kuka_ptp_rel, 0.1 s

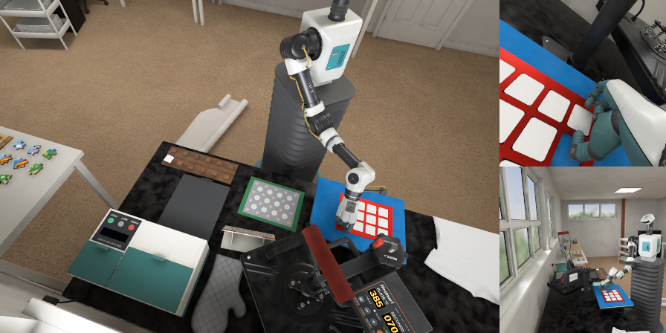R joints 33 -11 59 -35 -66 54, 619 -183 104, 5 7 -100, 75 -67 -2, 26, tips 16 19 107, 17 75 108, 6 44 67, -10 42 60, -22 41 54. Torso joints 426. Base. Camera 819 -764 1124, -50 26 -83, 40 91 4

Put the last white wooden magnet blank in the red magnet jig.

PTP_REL {A1 0.05, A2 -0.02, A3 0.36, A4 0.08, A5 -0.34, A6 -0.24}
GRIP(27.3)
SET_thumb({thumb_x 0.0, thumb_y -2.3, thumb_z 0.0})
SET_index({index_x 0.1, index_y 2.6, index_z -0.2})
